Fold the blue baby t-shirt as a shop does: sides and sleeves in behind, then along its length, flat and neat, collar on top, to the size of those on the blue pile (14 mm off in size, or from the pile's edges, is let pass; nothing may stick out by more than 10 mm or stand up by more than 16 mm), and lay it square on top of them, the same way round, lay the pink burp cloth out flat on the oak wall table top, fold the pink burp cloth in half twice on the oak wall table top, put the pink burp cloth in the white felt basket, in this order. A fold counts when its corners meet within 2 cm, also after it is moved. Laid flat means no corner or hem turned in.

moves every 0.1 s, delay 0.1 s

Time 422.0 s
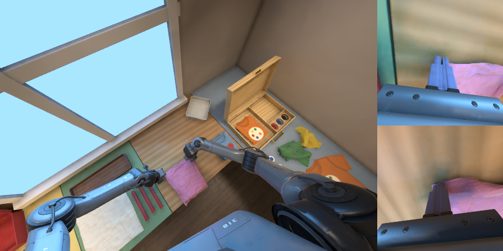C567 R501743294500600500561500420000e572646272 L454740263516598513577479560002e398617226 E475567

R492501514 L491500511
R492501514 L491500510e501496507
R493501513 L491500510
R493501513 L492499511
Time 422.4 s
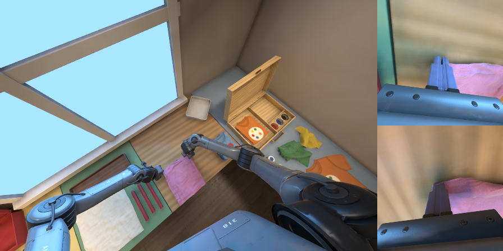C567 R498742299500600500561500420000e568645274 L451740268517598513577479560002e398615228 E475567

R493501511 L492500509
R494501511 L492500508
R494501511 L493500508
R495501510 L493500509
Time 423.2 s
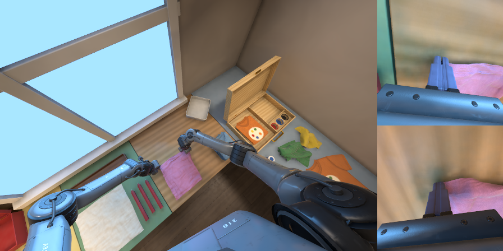C566 R492738300500600500560500420000e559638272 L445735269517598512578479559002e399610225 E475567

R497501506 L496500504
R498501505 L496500504
R499501503 L498500502
hold
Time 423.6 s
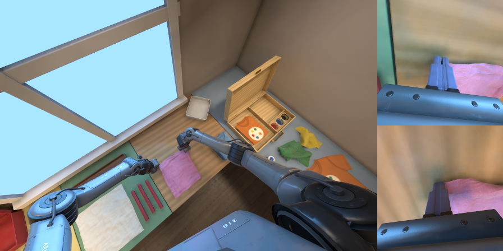C566 R491738302500600500560500420000e556637273 L443735271517598512578479559002e399609226 E475567

hold
hold
L499501500501500499500
L499502500503500497500
L499502499504501496500
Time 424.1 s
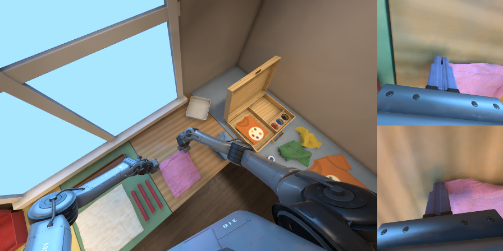C566 R491738303500600500560500420000e556637273 L443735271518597514577478559002e399610225 E475567

L499502499503501496510
L498501499503500496505
L498500499502500497509
L498500497
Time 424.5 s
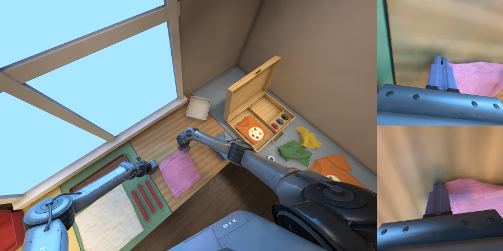C566 R491738303500600500560500420000e556637273 L443736271524595518576470557006e397610222 E475567

L499499499501500499507
L498499498
L496499497500500500518
L496499497
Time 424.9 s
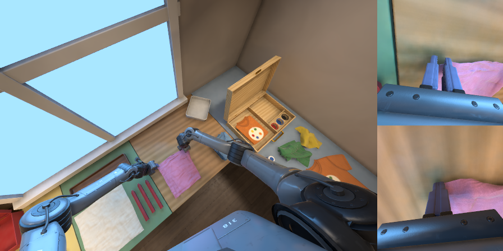C566 R491738303500600500560500420000e556637273 L441736270525595519576469557022e395610220 E475567

L495500496
L493500494
L491500493
L491500493
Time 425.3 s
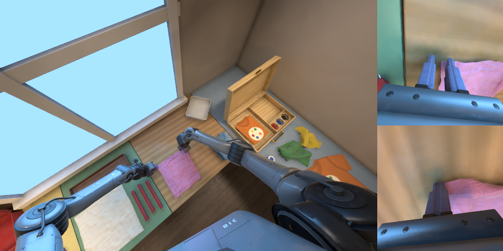C566 R491738303500600500560500420000e556637273 L439736268525595519576469557022e394609219 E475567

L493501493
L494501494
L496500495499499500503
L498496496497496501500
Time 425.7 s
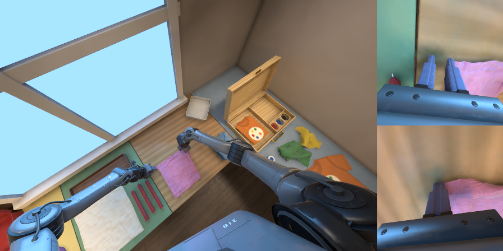C566 R491738303500600500560500420000e556637273 L435736265524595518576470558022e392608216 E475567

L499491497496494503506
L500487497496493503500
L501485496496493502508
L501484495496493502500e495490502
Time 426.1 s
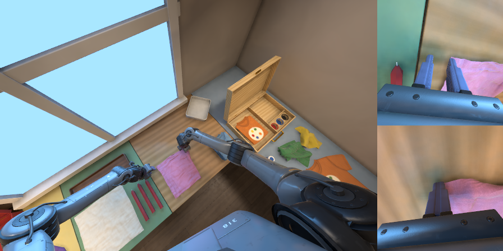C566 R491738303500600500560500420000e556637273 L435732263520597515571475566030e390606216 E475567

L501485496497494502500
L500491498498497501500
L500497499
hold
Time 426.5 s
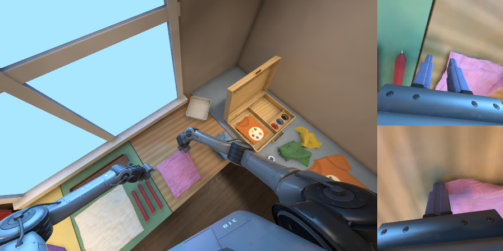C567 R491743309500600500560500420000e556641280 L436731268517598513566479572030e389608221 E475567

hold
R500499500 L503500499499497500503
R500496500 L505499497498493500507
R500494499 L507498496498491500500
R500493499 L508497496498490501512
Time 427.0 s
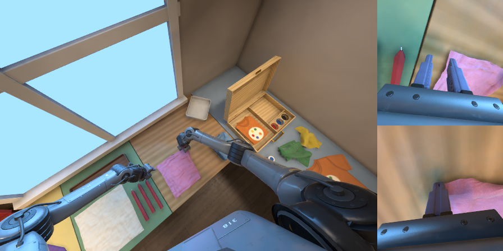C567 R491741309500600500560500420000e557641280 L437731267516598512561481577030e389608221 E475567

R501492499 L508498496498489501500
R501492499 L510498496498487500506
R501493498 L511499494497486500500
R500493496500500500515 L511499493496485500507
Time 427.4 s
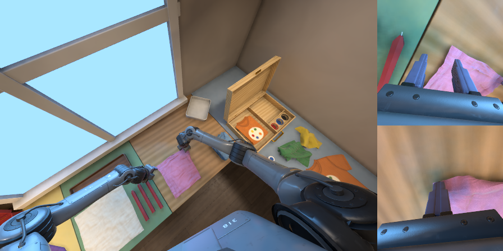C567 R491738309500600500560500420000e559642279 L441730265513598512549483586048e390610220 E475567

R500493493 L512499495497484500500
R501493490500500500530 L512499494497484500507
R503493484 L512500493496483501500
R503494479500500500540 L513500493496483501506
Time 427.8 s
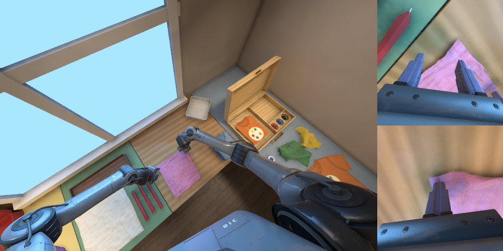C567 R492735305500600500560500420004e562643277 L446729262510599509523489597062e392614219 E475567

R503495476500500500533 L514500494496483500500e507507503
R503496474500500500534 L513501494497482501506
R502496475 L512502495498482501500
R502498477499500500514 L514503494498483501505
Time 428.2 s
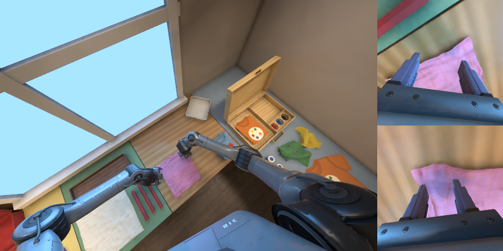C567 R493732294500600500560501420060e567646271 L452730259507600506496494600074e395618220 E475567

R501500480 L512504494497483502500
R501502482500500500508 L512505495497483502505
R501503483 L512506495498484501500
R500504483500500500508 L511507495498485501504
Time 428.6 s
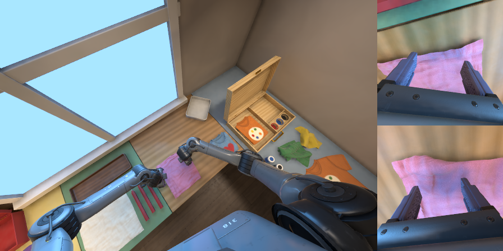C567 R494733285500600500560500420077e569648268 L458731257503600504470497595084e400624220 E475567

R499505485 L510507495498486501500
R499505487500500500505 L510507496499486501504
R499506488 L509507496499488501500
R500506488500500500504 L508506497498490501500e509507503
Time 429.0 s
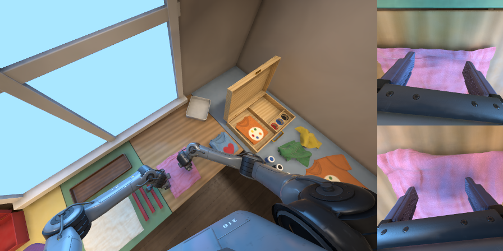C567 R493735279500600500560500420090e570649266 L462735255501600502450499587092e405629219 E475567

R500505491 L506505498498491501500e508505503
R499504493 L505504499499492501500
R499503496 L503503498
hold
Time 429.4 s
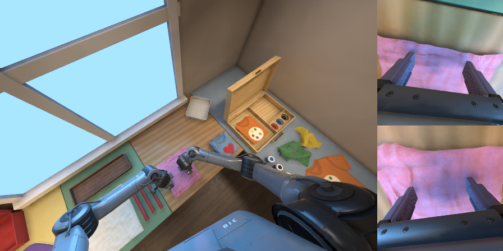C567 R493737275500600500560500420094e570649265 L465737254500600500440500580092e408631219 E475567

hold
hold
R498501499 L499502500
R496503498 L498504499
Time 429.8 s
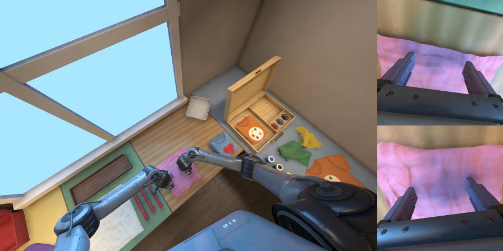C567 R493737275500600500560500420094e570649265 L465737254500600500440500580092e408631219 E475567

R495505497 L498506498
R496507496 L498507499
R497507497 L500507500
R497507498 L500507500
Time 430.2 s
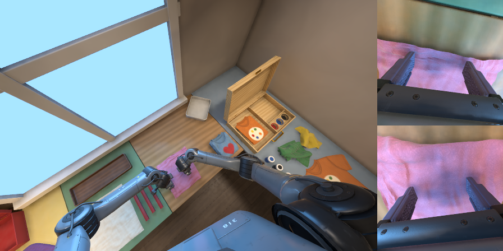C567 R491740273500600500560500420094e568649265 L464740253500600500440500580092e409631219 E475567

R498507499 L500506500
R498506499 L500505500
hold
hold
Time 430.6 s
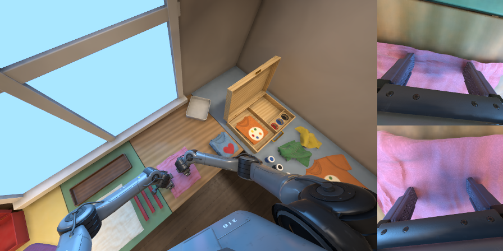C567 R490743273500600500560500420094e566649265 L464742253500600500440500580092e409632219 E475567

hold
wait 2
R500501499 L500501499
hold
hold
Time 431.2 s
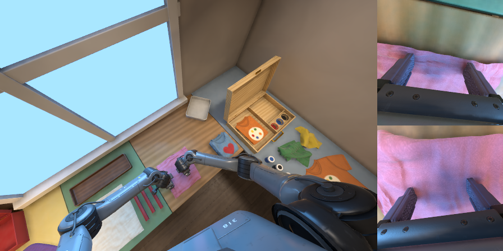C567 R490743273500600500560500420094e567649265 L464743253500600500440500580092e409632219 E475567

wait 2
R500501501500501500500 L499501502500501500500
R499501501500503500500 L497501504500503500500
R499501501500505500500 L495500506500505500500
R498501502500506500500 L493501507500506500500
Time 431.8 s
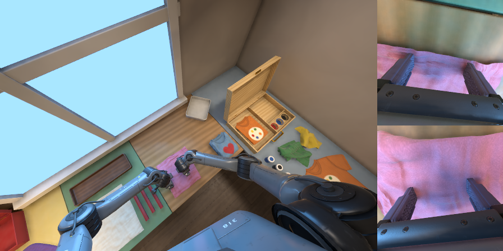C567 R490743273500600500557500418094e566649265 L463743254500600500443500582092e409631220 E475567

R498501502500507500500 L493501508500506500500
R498501502500508500500 L493501509500507500500
R498501502500508500500 L493501510500508500500
R498501502500509500500 L492501511500509500500
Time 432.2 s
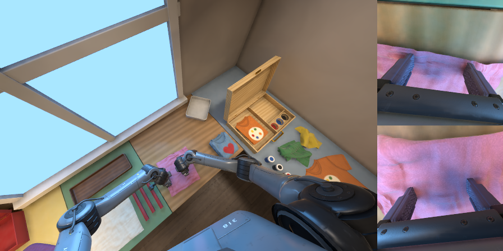C567 R489743274500600500549500413094e566649264 L461743257500600500451500587092e409630221 E475567

R497502502500510500500 L492501512500509500500
R497502501500510500500 L492501512500510500500
R498501501500511500500 L492501513500511500500
R498502502500511499500 L493501513500511500500
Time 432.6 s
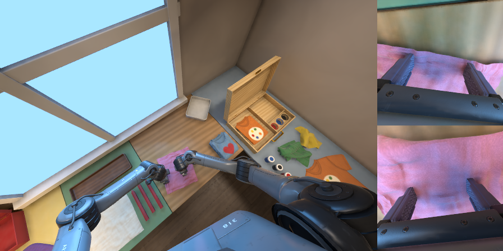C567 R488743274500600500536500407094e565650262 L457743263500600500464500593092e409628225 E475567

R497502502500512499500 L493501514500511500500
R497501501500512500500 L492501514500511500500
R497501501500512500500 L493501515500512500500
R497502502500513500500 L495501516500513500500
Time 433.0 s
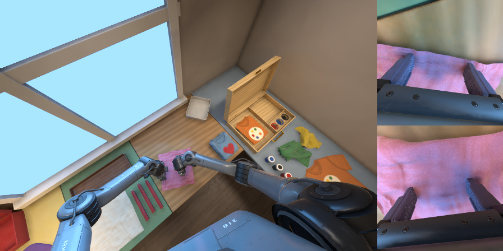C567 R486743275500600500520500402094e564650259 L454743268500600500481500598092e410626229 E475567

R497502503500513500500 L495501517500513500500
R499502503500513500500 L496501519500513499500
R499502503500514500500 L498501519500513499500
R500501503500514500500 L500501518500513500500
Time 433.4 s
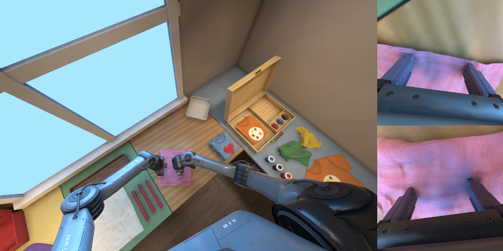C567 R485743276500600500501500400094e563651257 L452743276500600500500500600092e413624234 E475567

R501501502500513499500 L502501517500513500500
R502502501500513499500 L503501515500513500500
R502502499500513500500 L504501513500512500500
R504502497500513500500 L506501511500512500500
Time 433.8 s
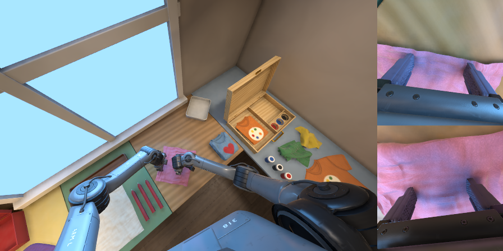C567 R485743276500600500478500402094e563652254 L453743283500600500522500598092e419622241 E475567

R505502497500513500500 L509502510500512500500
R505502496500513500500 L510502510500512500500
R506502496500512500500 L511502510500512500500
R506502497500511500500 L511502509500512500500
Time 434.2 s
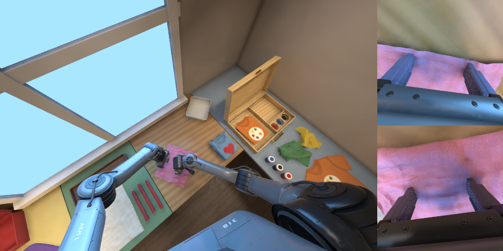C567 R486743275500600500463500407094e564652251 L456743288500600500537500593092e423622244 E475567

R506502497500511500500 L512501508500511499500
R506502497500510500500 L512501507500510499500
R506502497500509499500 L511502506500508500500
R506502497500508499500 L509502505500507500500
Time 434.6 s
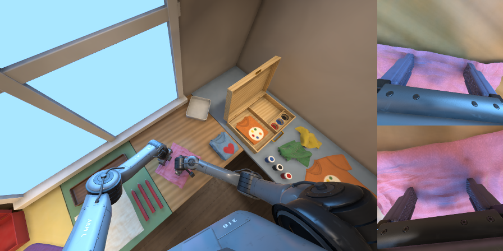C567 R488743275499600500449500414094e566653248 L460743291500600500552500586092e429621247 E475567

R506502496499507500500 L510502503500507500500
R507502495500506500500 L510502500500506500500
R508502493500505499500 L511502498500505499500
R508502492500504499500 L511502495499504499500
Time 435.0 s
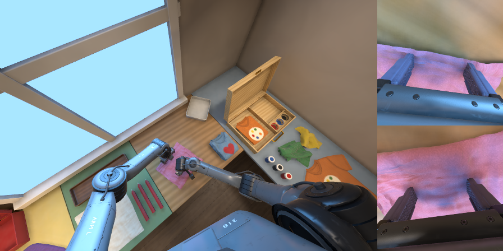C567 R490743273500600500440500420094e568653246 L463743293499600501560500580092e433621249 E475567

R508503492500504500500 L511502494499504500500
R509503491500504500500 L511502493500503500500
R510502490 L511503492500502499500
R508503491499502499500 L509502492499502499500
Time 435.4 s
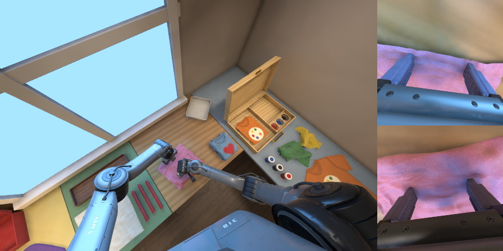C567 R492743270499600501436500423094e571653244 L467743291500600501564500577092e434621249 E475567

R506503494 L508502493499502500500
R505503495
hold
hold
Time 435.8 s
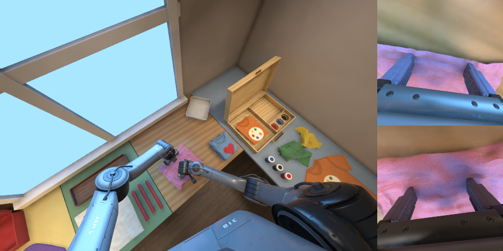C567 R494743269500600500434500424094e573653242 L469743290499600501566500575092e435621249 E475567

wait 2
R505502494500501500500 L504503495
R507502491 L507502493499501499500
R509503489499502500500 L511502489499503499500
R509502488499503499500 L511502489500503500500
